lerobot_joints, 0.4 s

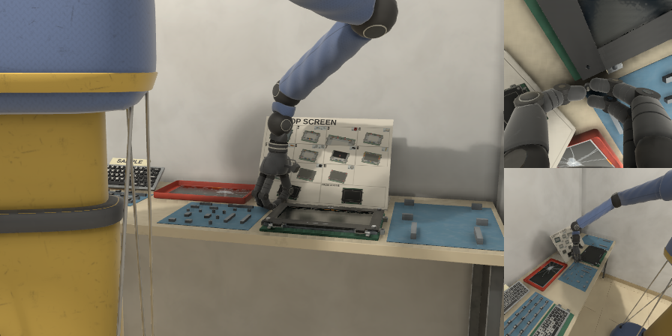R joints 57 64 -88 88 -58 -10 -17, 656 -549 -8, 3 8 -100, -60 80 5, 3, tips 0 -14 158, 15 12 160, -15 10 159. Torso joints 916. Base. Camera -1107 -268 442, 98 -12 -18, -12 -99 0
{"j1.pos": 56.7, "j2.pos": 64.5, "j3.pos": -87.7, "j4.pos": 88.5, "j5.pos": -58.0, "j6.pos": -9.6, "j7.pos": -17.1, "grip.pos": 2, "thumb_x.pos": 0.0, "thumb_y.pos": -14.5, "thumb_z.pos": 158.1, "index_x.pos": 15.2, "index_y.pos": 12.0, "index_z.pos": 159.7, "middle_x.pos": -15.2, "middle_y.pos": 9.6, "middle_z.pos": 159.1, "t1.pos": 915.6, "forward.pos": 0.0, "left.pos": 0.0, "turn_left.pos": 0.0}

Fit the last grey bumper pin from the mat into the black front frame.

{"j1.pos": 57.1, "j2.pos": 64.9, "j3.pos": -87.4, "j4.pos": 89.2, "j5.pos": -58.7, "j6.pos": -9.6, "j7.pos": -16.7, "grip.pos": 1, "thumb_x.pos": 0.0, "thumb_y.pos": -13.3, "thumb_z.pos": 157.6, "index_x.pos": 15.2, "index_y.pos": 10.2, "index_z.pos": 159.0, "middle_x.pos": -15.2, "middle_y.pos": 9.4, "middle_z.pos": 158.9, "t1.pos": 915.6, "forward.pos": 0.0, "left.pos": 0.0, "turn_left.pos": 0.0}
